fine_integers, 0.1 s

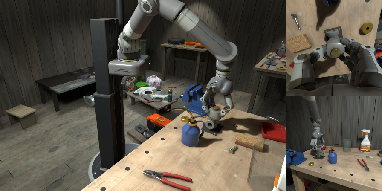R 600 -237 106, 0 0 -100, -79 62 0, 53, tips 0 -35 175, 30 26 176, 0 41 178, -30 27 176. Camera 501 -1148 558, -26 87 -41, 96 29 1
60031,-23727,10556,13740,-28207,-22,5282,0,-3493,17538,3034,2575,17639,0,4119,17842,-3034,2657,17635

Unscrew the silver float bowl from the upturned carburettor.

59986,-23696,10620,13619,-28265,-28,5494,0,-3652,17536,3034,2832,17647,0,4327,17843,-3034,2910,17637
